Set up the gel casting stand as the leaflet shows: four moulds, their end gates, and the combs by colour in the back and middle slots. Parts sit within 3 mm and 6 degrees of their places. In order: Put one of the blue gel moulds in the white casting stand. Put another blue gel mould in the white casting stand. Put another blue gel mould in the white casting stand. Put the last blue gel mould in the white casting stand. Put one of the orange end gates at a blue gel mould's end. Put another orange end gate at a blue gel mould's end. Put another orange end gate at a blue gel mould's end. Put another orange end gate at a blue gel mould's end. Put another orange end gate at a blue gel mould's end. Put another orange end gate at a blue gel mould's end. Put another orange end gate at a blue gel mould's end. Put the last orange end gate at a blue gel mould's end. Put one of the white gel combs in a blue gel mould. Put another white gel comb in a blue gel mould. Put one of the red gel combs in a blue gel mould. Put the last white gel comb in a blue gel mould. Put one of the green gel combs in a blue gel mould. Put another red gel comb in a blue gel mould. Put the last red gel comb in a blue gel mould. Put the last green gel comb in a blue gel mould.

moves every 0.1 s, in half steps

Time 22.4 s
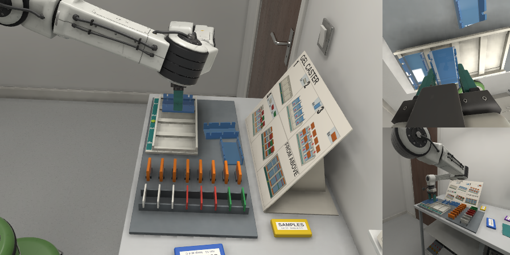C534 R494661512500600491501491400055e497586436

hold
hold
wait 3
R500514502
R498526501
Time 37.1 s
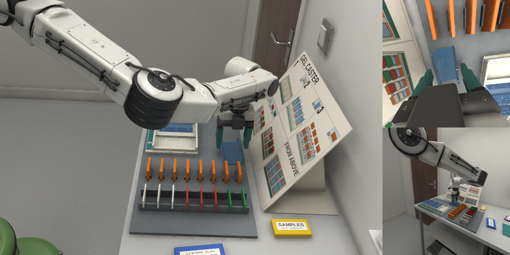C534 R535667468500600500400500493069e485593404

R500524502
R500514500
hold
hold
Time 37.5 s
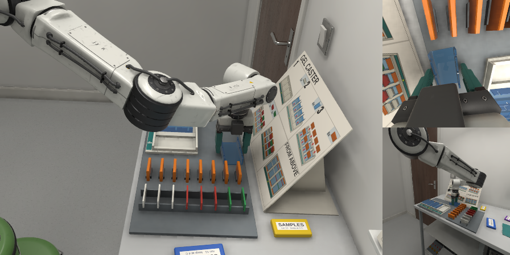C534 R535671468500600500400500493069e485594405

R498498500500500500480
hold
hold
hold
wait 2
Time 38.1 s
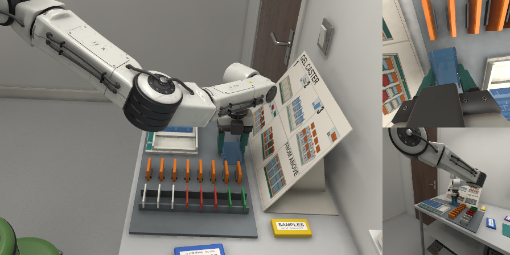C534 R535671468500600500400500493056e485594405

hold
hold
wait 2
R500466500
R500438500500498500500
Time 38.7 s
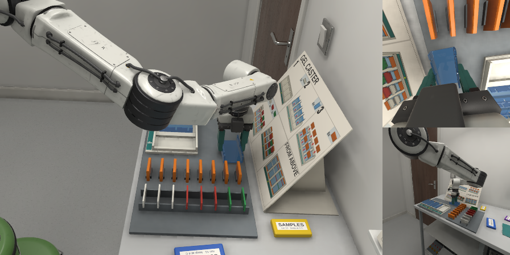C534 R535667468500600500400500493055e485593405

R498438500498486500500
R491464502498472500500
R481476503498462500500
R468480504498460501500
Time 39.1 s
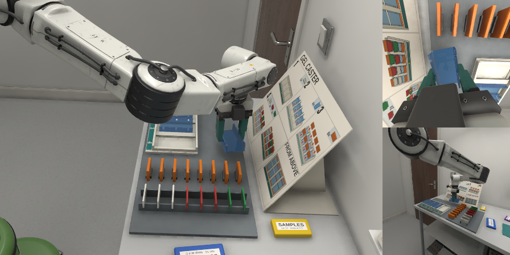C534 R533659468501600499404500473055e486587402

R461484507498462501500
R457492508498462501500e493498488
R457494506498462501500
R457498508498462501500
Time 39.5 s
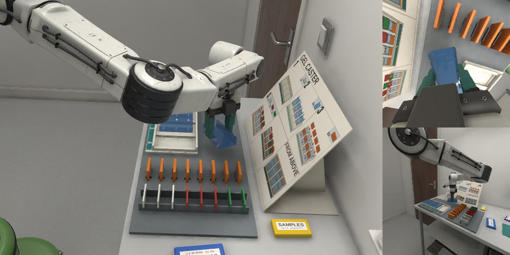C534 R524657469500600497415499448056e485586399

R457498508498462501500
R457498506498462501500
R457498506498462501500
R457500508497462503500
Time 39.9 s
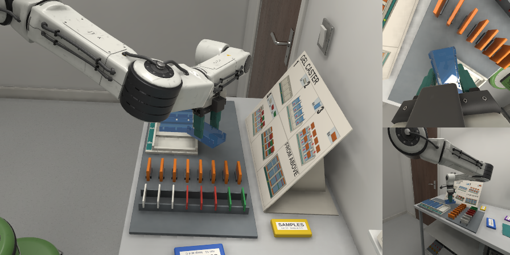C534 R515657471501600496432497426055e485584398

R459500508497462503500
R457500508497462503500
R457498506500462502500
R457500506500462502500e499498498
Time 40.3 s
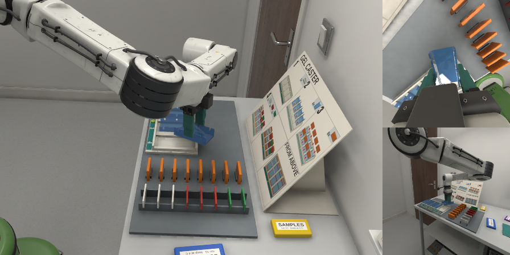C534 R506657472500600494455495411055e485582397

R459500506497464503500e500502500
R457502508497464503500e505496505
R457506508497462503500e505494503
R459510506499462504500
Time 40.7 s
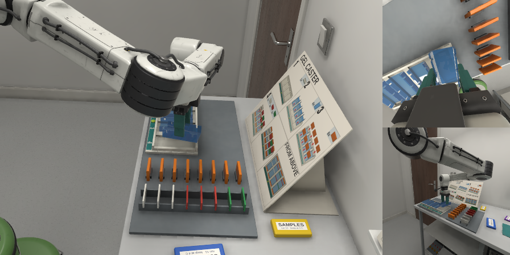C534 R498658473500600492481493402055e485581398

R472514505499462504500
R483514504497464503500
R491510502498478501500
hold
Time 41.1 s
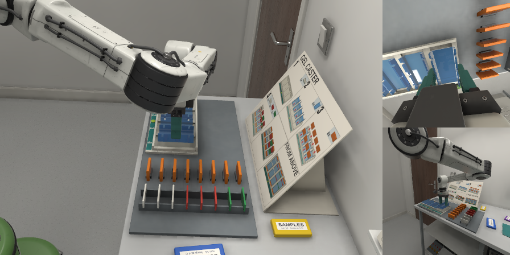C534 R494661474500600491501491400055e487581399

hold
R500498500500500500500
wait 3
R500512500500500502500
R500522500497500503500
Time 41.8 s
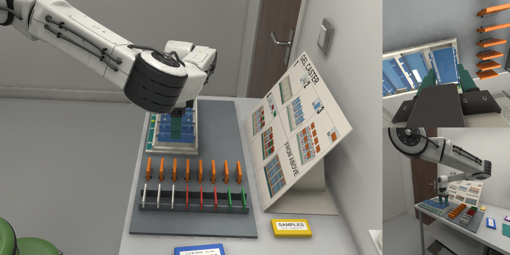C534 R494662474500600491501491400055e487581400

R500524500
R500516502
R499508504
R501504504502500500500
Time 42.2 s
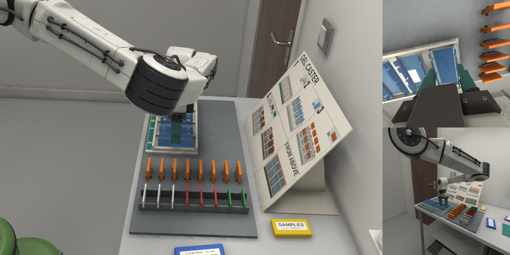C534 R494665474499599490501490401055e487583401

R500506502511498497500
R498508500518498494500
R495508497514500495500
R494506499
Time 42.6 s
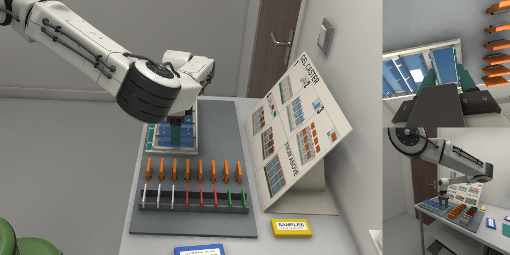C534 R494667474502600499502498400055e483585396

R496506499501500504500
R499508498500500508500
hold
hold
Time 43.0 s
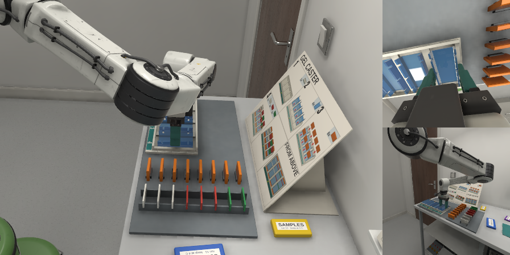C534 R494667474500600500501500400055e483585396

R499492498e500502502
R500478498497500503500
R502464500489500501500
R504464499482500499500
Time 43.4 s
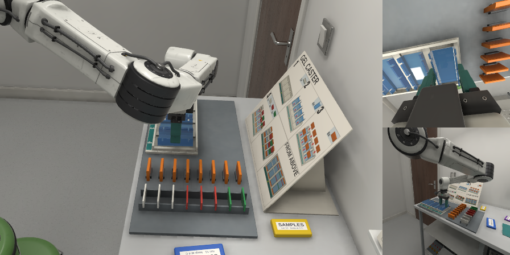C534 R494663474498600496501496400055e484583397

R502478500485500500500
R500490500494500500500
hold
R500498500
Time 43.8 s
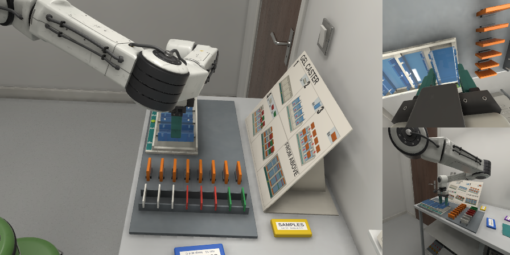C534 R494660474499599490501490401055e487580400

hold
hold
hold
R500512500501500502500
R500524500
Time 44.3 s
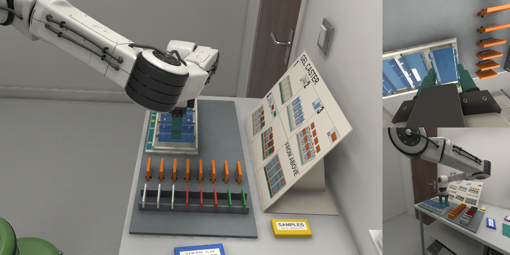C534 R494662474498600490501490400055e487581400

R498524500
R498516501
R499508504
R501506504502500499500
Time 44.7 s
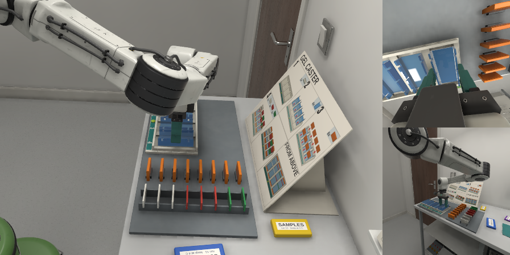C534 R494665474498600491502491400055e487583401

R500506502511500497500
R498508500518500492500
R495506497
R494504499
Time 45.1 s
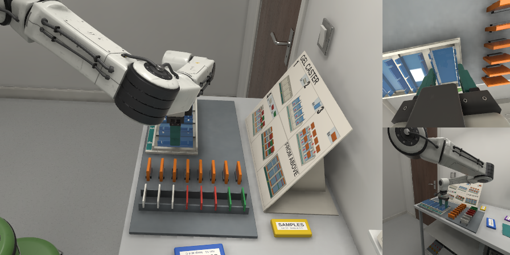C534 R494667474501600499501499400055e483584396

R498504500501500504500
R500504498500500506500
R502504499500500506500
hold
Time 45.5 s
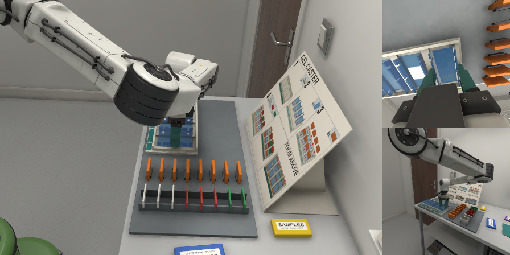C534 R494667474497600500501500400055e483585396

hold
hold
R500500500500500498510
R500500500500500498509
hold
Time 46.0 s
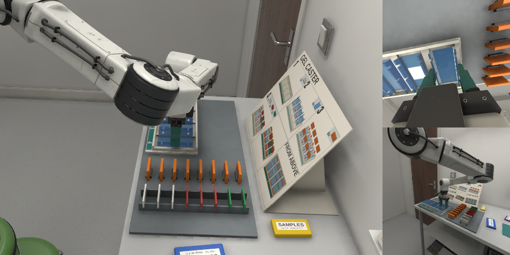C534 R494667474497600500501500400059e483585396

hold
hold
hold
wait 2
R500474500e499494496
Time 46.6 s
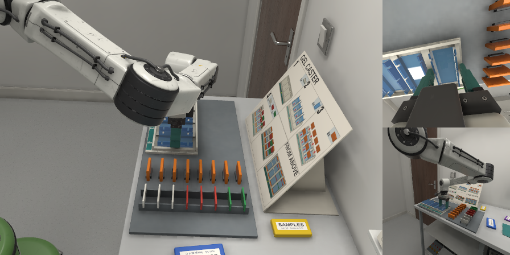C534 R494667474497600500501500400064e483585396

R497452497500500500506
R490456483
R482480464
R473494444500500498500
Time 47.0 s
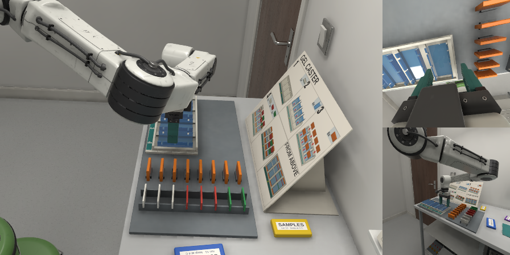C534 R491660469498600500501500400070e481581391

R465498429
R458498421500500498500e437486432
R459500419
R460502422500500498500
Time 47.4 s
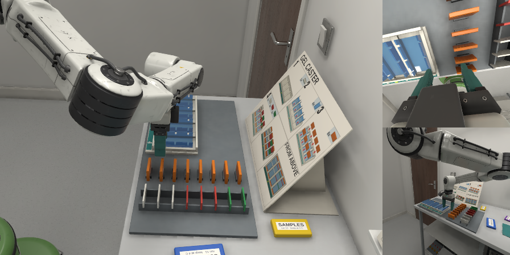C534 R484660453499600500501500400070e469578377

R462504424
R468510438
R476514455
R488512476
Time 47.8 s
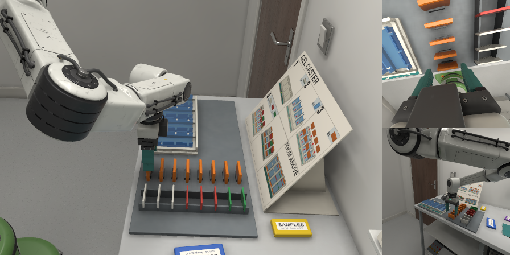C534 R478662441500600501501501400070e457574367

hold
R500500500498500500500
hold
hold
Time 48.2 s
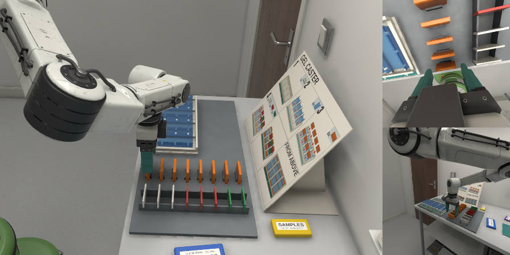C534 R478662440500600500501500400070e456573367

hold
R500512502e496516501
R499524504
R500526502
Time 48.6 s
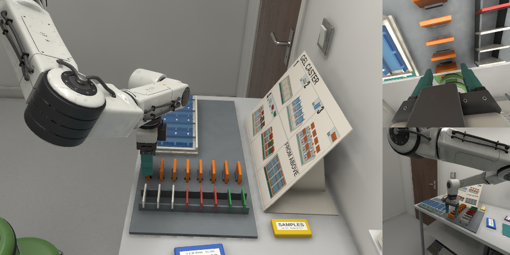C534 R478666441500600500501500400070e456576367

R500520500
R500510500
hold
R500500500
R500500500500500500478
hold
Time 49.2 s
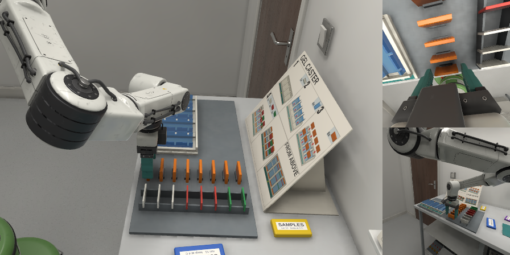C534 R478668441500600500501500400070e456578368

hold
hold
hold
hold
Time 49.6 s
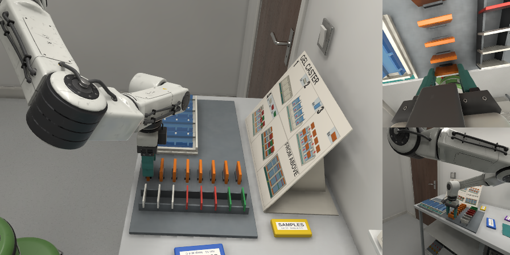C534 R478668441500600500501500400055e456578368

hold
hold
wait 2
R500466500
R500434502
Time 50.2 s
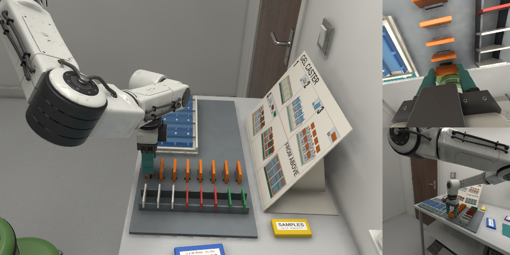C534 R478666441500600500501500400055e456576367

R499428510
R500440523e520476509
R502456558498500500500e555498535
R502470589e585518565
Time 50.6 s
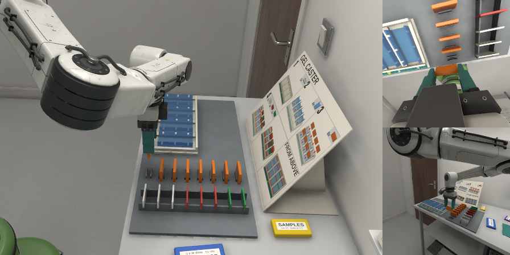C534 R478652449500600499501499400055e462570369

R503484610496500501500e603534590
R502494612
R502500614
R502500614498500500500
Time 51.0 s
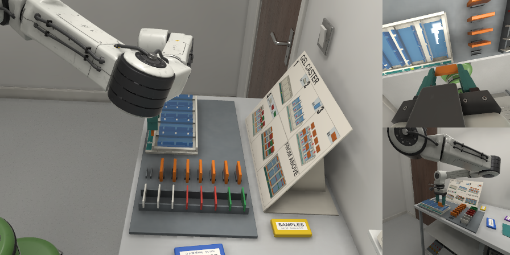C534 R478651472500600497501497400055e481577390

R504500614e569530619
R502500614498500500500e558526622
R502500614e547520622
R504498614498500500500e539516621
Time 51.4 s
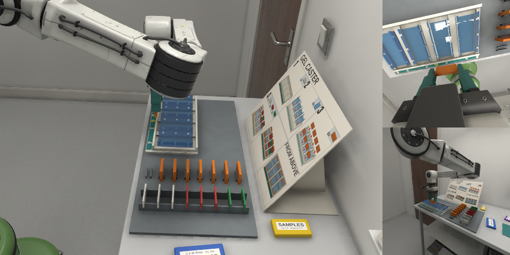C534 R478651496500600495501495400055e494582416

R504500613e529514621
R502500612498500500500e521508619
R502500614e513506619
R503502610e504506613
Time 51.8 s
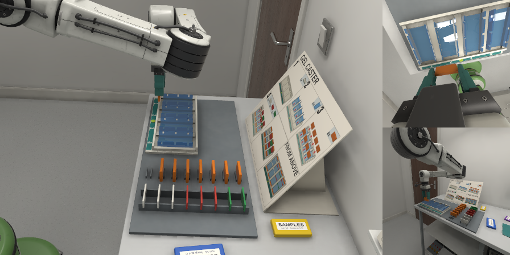C534 R478651517500600493501493400055e498584441

R502514587500500500500
R503522561
R503518530
R499506510
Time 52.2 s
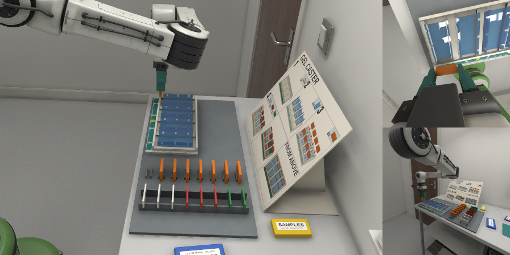C534 R479654531500600493501493400055e497586455

hold
hold
hold
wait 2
R502518499
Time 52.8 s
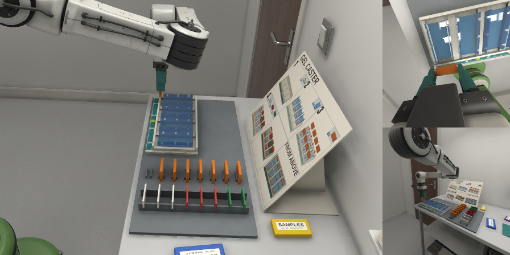C534 R479655531500600493501493400055e497586455

R502534499500498500500
R502532499
R504518501
R501516502498500501500
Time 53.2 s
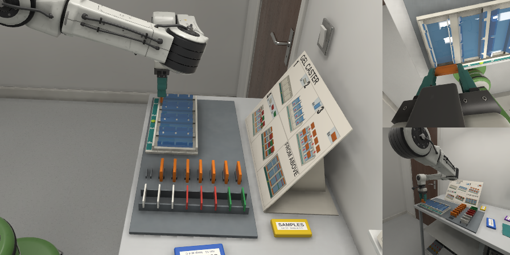C534 R479660531500600493502493400055e497588455

R500520502
R499516504498500500500
R499506504
R500504502506500500500
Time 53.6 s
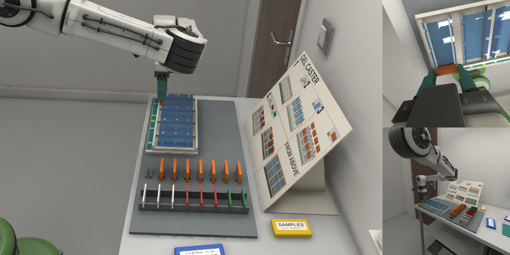C534 R479663531499600492502492400055e496589457

R499506498513500499500
R499506498515500500500
R499504496508500500500
R500502498504500501500
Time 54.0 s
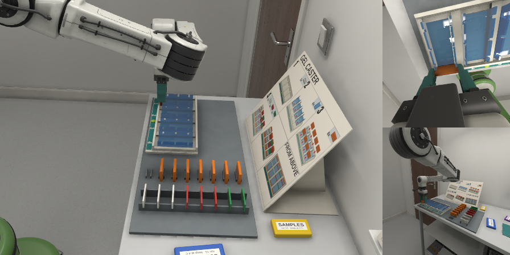C534 R479664531499600500502500400055e496591451

hold
R500500500
hold
hold
R500500500500500500510
R500500500500500500509
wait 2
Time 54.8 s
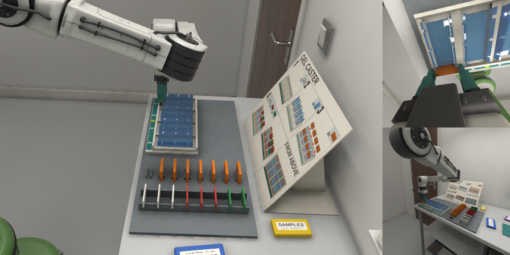C534 R479665531499600500502500400063e496591451

hold
hold
hold
hold
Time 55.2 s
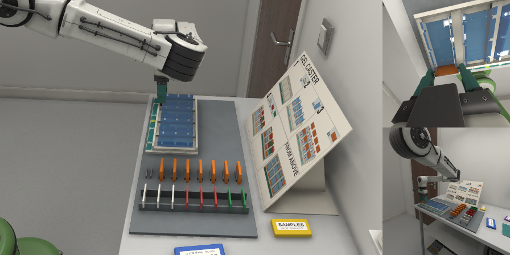C534 R479665531499600500502500400064e496591451

R500474500
R499454496500500500506e506482491
R500458475e505486472
R502482451
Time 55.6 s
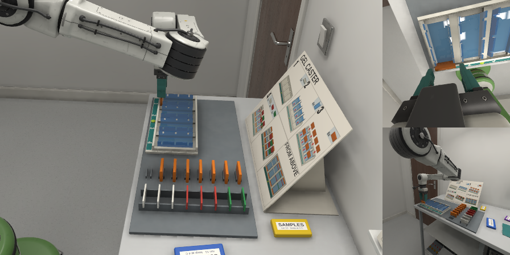C534 R479658529499600500502500400064e497589449

R506494421
R507498401
R507498390
R505500390e479492389
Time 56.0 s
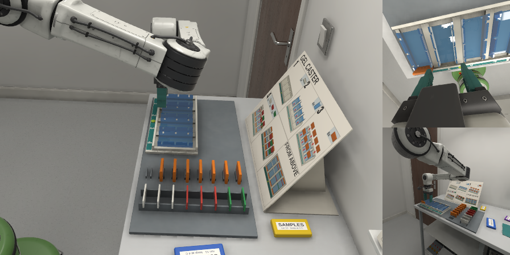C534 R481657513499600500502500400070e496587429

R505500390e471492387
R507500390e466486390
R507500390e461476393
R507500392500502498500e453474395
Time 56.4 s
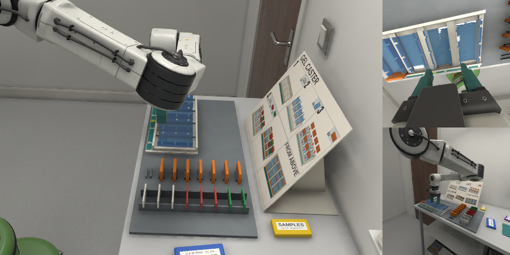C534 R483657487499600500502500400070e489584406

R507498390e444472397
R505498390498500500500e438472402
R507498390e433470406
R507500390
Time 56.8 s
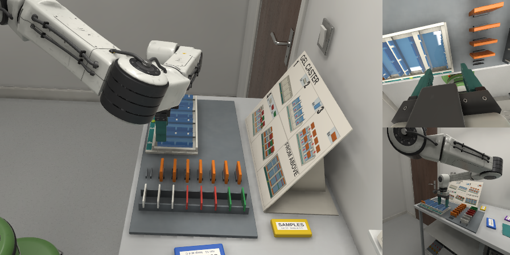C534 R485657465500600500501500400070e477578385

R507504390
R506508396
R504520419
R503530447e457508473
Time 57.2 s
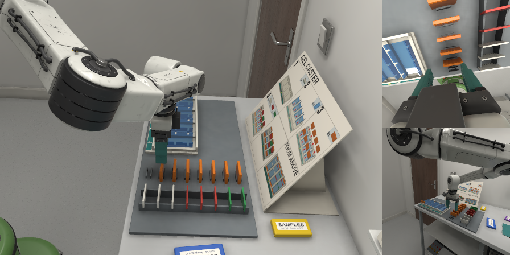C534 R486659444500600500501500400070e463572370

R500524475e480510489
R500508492e493506496
R500500500
hold
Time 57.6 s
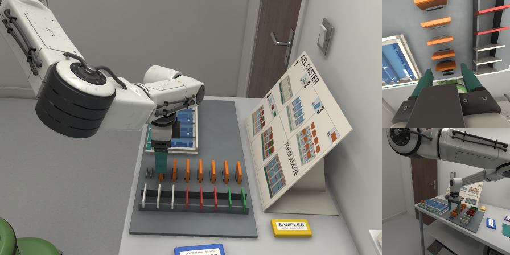C534 R486662441500600500501500400070e460573369

hold
hold
R500512500
R500524500
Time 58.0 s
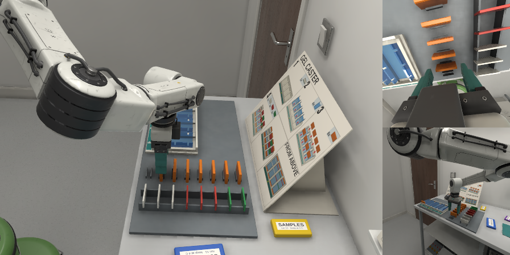C534 R486664441500600500501500400070e460574369

R500526502
R500520500
hold
hold
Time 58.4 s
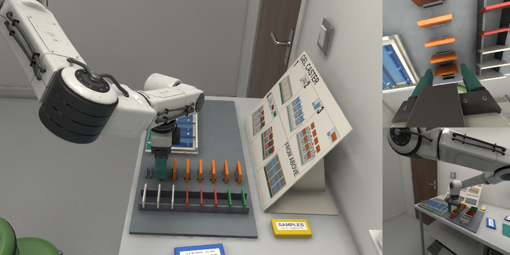C534 R486668441500600500501500400070e460576370

hold
R500500500500500500479
hold
hold
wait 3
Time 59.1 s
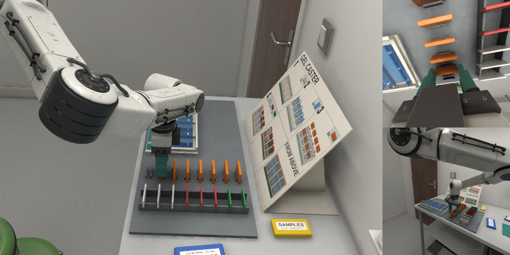C534 R486668441500600500501500400055e460577370

hold
hold
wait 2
R500466500
R500436502
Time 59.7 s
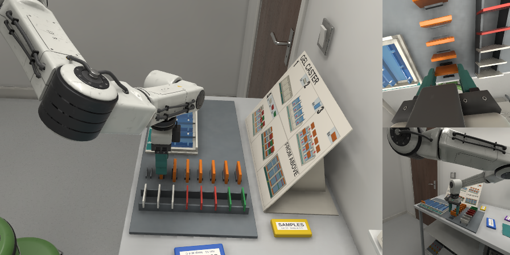C534 R486663441500600500501500400055e460575369

R498428508
R497442520498500500500e515474506
R495456550
R494468581498500500500
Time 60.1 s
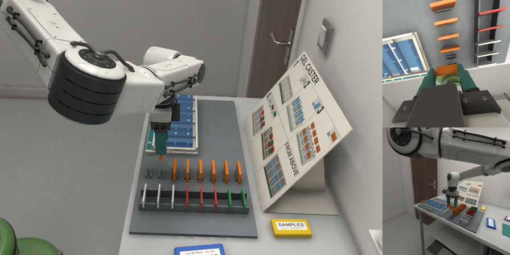C534 R486652448500600499501499400055e464569371

R491482599496500501500
R490492603
R490498605e577532594
R490500605498500500500e570534598
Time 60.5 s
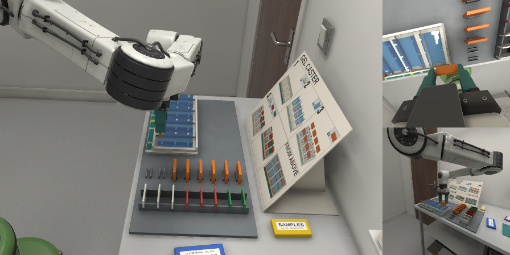C534 R483651469500600497501497400055e481573388

R490500605498500500500e564530605
R492500605498500500500e558524612
R490500603498500500500e550522612
R490500603498500500500e541520614
